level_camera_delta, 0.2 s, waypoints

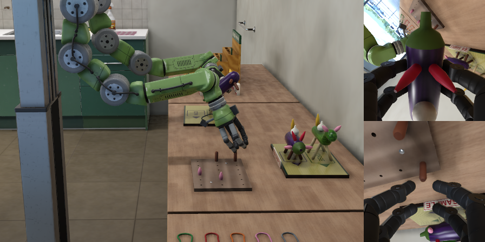R 199 575 1710, 48 87 -14, 29 0 96, 22, tips 19 -19 146, 18 19 146, -18 19 146, -18 -18 146. L 146 446 2031, 13 27 -95, 70 66 28, 39, tips 19 27 146, 18 -27 146, -18 -29 146, -18 30 147. Base. Camera 646, 0 27 96, 100 0 0

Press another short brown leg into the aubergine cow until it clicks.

R501518500500499499501t500500500i500500500m500500500r500500500 L514473503474490521485t500476491i499533487m499535485r499465486 B500500500
